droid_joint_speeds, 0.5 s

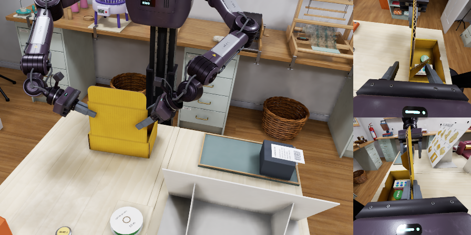R joints 71 35 -100 51 -28 64 38, 601 -117 175, -4 93 -36, 100 4 1, 5. L joints 70 31 -80 61 -59 28 29, 595 60 176, -1 -74 -68, -100 1 0, 70. Torso joints 906. Base. Camera 1446 263 804, -81 -8 -57, -15 99 8

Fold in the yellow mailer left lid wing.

[0.00, 0.00, 0.00, 0.00, 0.00, 0.00, 0.00, 1.00, -0.06, -0.09, 0.03, -0.17, 0.08, 0.18, -0.07, 1.00, 0.000, 0.000, 0.000, 0.000]
